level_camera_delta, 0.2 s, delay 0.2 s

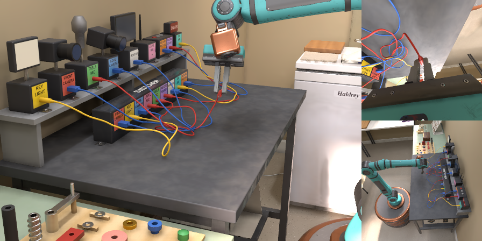R 111 335 1263, -11 87 -48, 97 -1 -24, 11. Camera 463, 0 32 95, 100 -1 0

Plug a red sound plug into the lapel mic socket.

R463482538498567502489
